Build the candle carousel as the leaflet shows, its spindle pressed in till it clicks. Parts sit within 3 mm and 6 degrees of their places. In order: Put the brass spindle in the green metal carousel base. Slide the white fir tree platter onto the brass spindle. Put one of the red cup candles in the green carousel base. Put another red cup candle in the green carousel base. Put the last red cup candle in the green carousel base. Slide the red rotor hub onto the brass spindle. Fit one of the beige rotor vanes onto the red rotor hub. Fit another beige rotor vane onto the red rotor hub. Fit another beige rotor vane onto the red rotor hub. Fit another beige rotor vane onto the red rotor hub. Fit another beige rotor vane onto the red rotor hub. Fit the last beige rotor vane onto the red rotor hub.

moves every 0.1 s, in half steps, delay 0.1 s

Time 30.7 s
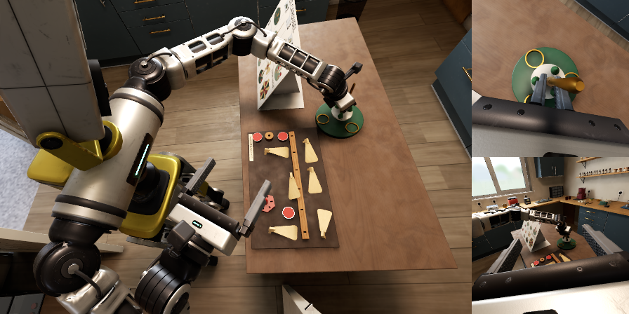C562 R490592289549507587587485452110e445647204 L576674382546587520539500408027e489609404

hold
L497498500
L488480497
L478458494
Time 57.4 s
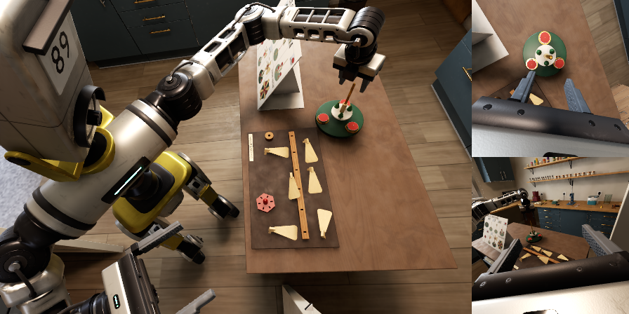C562 R473592253583507555555486418110e394647199 L569640372521597514574493433051e498600402

L433538403503530500500
L431544407501528504500
L429548408500526507500
L428550409502524509500
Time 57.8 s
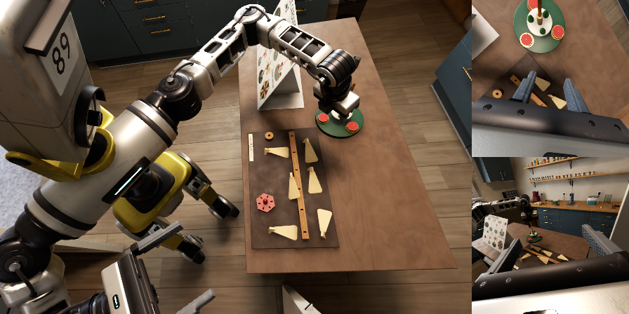C562 R473592253583507555555485418110e394647198 L554648351524596511558495418051e497600403

L426548411502524509500
L424548415500526510500e536496468
Re492498503 L422546416500526510500e539492461
L420546420498524511500e544498455
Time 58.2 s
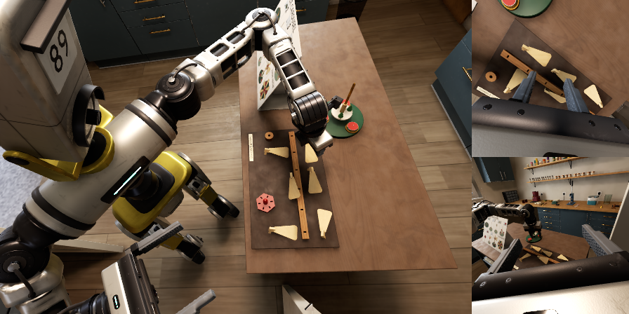C562 R473592253583507555555485418110e394647199 L537658331519598509541500409051e504600397

L419544421498524511500e545504449
L414544424498526511500e546506438
L412542426497526512500e544508432
L411542427497524512500e544514425
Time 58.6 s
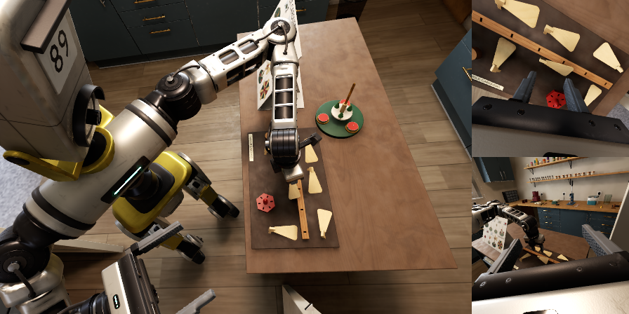C562 R473592253583507555555485418110e394647199 L519668314513599505523502403051e514601384

L415540433496524511500e537516423
L431532444497520510500
L451522461498512507500
L477510482498506504500
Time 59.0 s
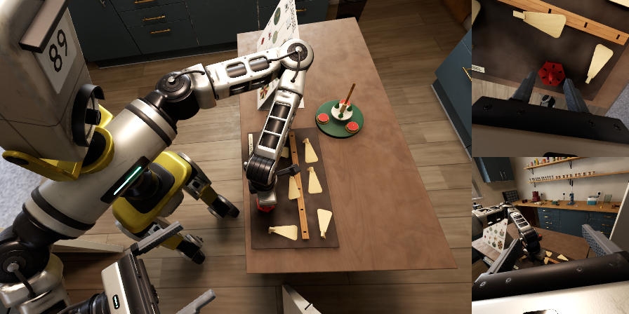C562 R473592253583507555555485418110e394647199 L502676301506600501507501400051e523604367

hold
hold
hold
hold
L500492500498514494500
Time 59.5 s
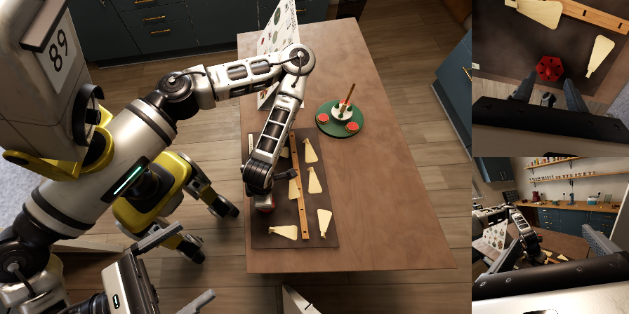C562 R473592253583507555555485418110e393647199 L500677299505600501505500400051e523605364

L500486503498530487500
L498496501499534486500
L498514501500530487486
L501532502500518493500
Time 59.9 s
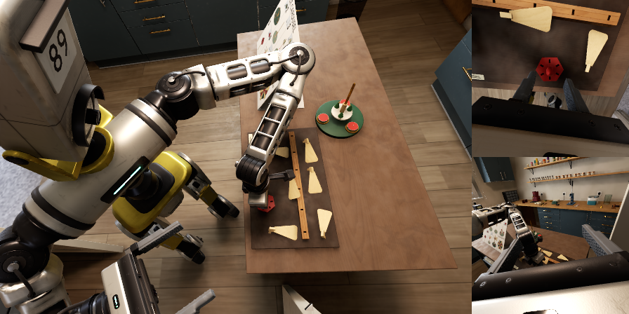C562 R473592253583507555555485418110e393647199 L500675300512599498487499401051e523605364

L503544500
L504548499
L504544499500500500500
L502528499
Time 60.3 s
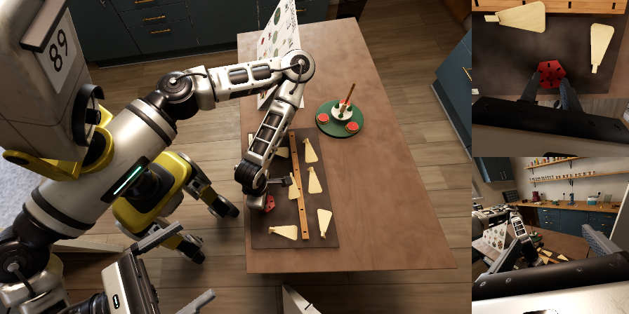C562 R473592253583507555555485418110e393647199 L500684300515599497479500402037e523609363

hold
L502500499
L502500499500500500472
hold
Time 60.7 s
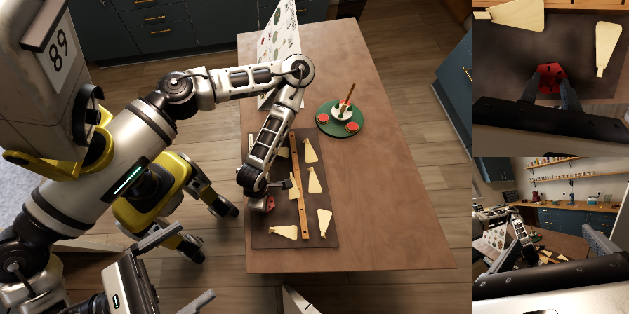C562 R473592253583507555555485418110e393647199 L501688300515599497479500402037e523611363

hold
hold
hold
hold
L515476516499498498504e495478524
